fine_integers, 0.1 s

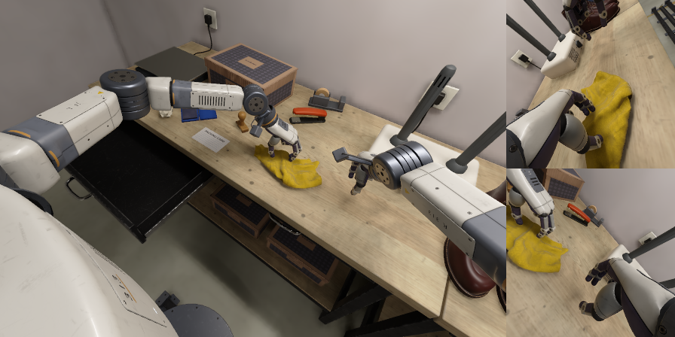R 640 -190 1006, 0 0 -100, 94 35 0, 39, tips 15 20 125, 24 74 125, 6 74 125, -10 40 66, -21 39 60. L 662 48 935, 0 0 -100, -50 86 0, 47, tips 15 -16 125, 24 -77 126, 6 -78 125, -10 -40 66, -21 -39 59. Base. Camera 166 -186 1510, 52 37 -77, 61 -79 3
64047,-18973,100612,17967,25756,6,3923,1456,1962,12466,2388,7374,12544,639,7396,12541,-980,4019,6589,-2137,3940,5953,66162,4839,93531,-8175,30322,63,4679,1482,-1575,12464,2415,-7731,12554,641,-7776,12547,-1017,-4044,6598,-2133,-3880,5936,0,0,0

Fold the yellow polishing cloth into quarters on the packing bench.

64046,-18974,100633,17964,25756,10,3912,1469,1938,12468,2385,7379,12542,636,7402,12538,-986,4033,6519,-2115,3940,5955,66151,4850,93129,-8173,30316,52,4665,1496,-1548,12465,2412,-7745,12553,637,-7784,12544,-1021,-4041,6659,-2096,-3885,5936,1,17,0
